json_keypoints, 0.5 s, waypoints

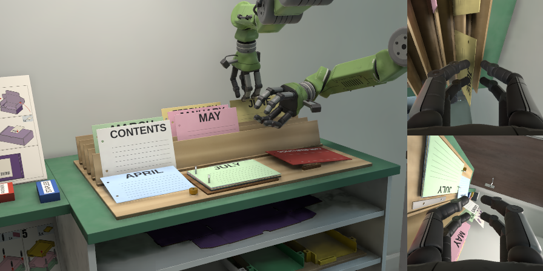R 445 109 973, -20 95 -23, -32 16 93, 20, tips 18 -18 147, 18 18 146, -18 18 147, -18 -18 146. L 702 15 979, 22 -11 -97, 97 7 22, 18, tips 18 17 147, 18 -17 147, -18 -17 147, -18 17 147. Base. Camera -649 799 1257, 88 -41 -25, -43 -90 -3
{"right": {"points": [468.4, -5.1, 1001.0, 451.2, 106.2, 954.8, 438.3, 112.5, 992.1], "thumb": [18.2, -18.2, 146.6], "index": [18.4, 17.8, 146.5], "middle": [-18.4, 17.5, 146.5], "ring": [-18.4, -17.9, 146.4]}, "left": {"points": [675.5, 27.2, 1095.1, 720.5, 15.8, 982.9, 683.8, 13.3, 974.7], "thumb": [18.2, 16.7, 146.6], "index": [18.4, -17.0, 146.5], "middle": [-18.4, -16.9, 146.5], "ring": [-18.4, 17.4, 146.9]}, "base": [0.0, 0.0, 0.000]}

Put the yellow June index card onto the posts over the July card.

{"right": {"points": [463.3, -5.7, 1006.1, 455.3, 107.0, 960.8, 433.5, 111.7, 994.6], "thumb": [18.2, -18.5, 146.6], "index": [18.4, 17.4, 146.5], "middle": [-18.4, 17.3, 146.1], "ring": [-18.4, -17.5, 146.4]}, "left": {"points": [670.9, 26.4, 1074.4, 707.8, 14.5, 960.4, 687.5, 13.1, 955.9], "thumb": [18.2, 7.3, 146.6], "index": [18.4, -8.3, 146.6], "middle": [-18.4, -8.1, 146.6], "ring": [-18.4, 7.0, 147.0]}}
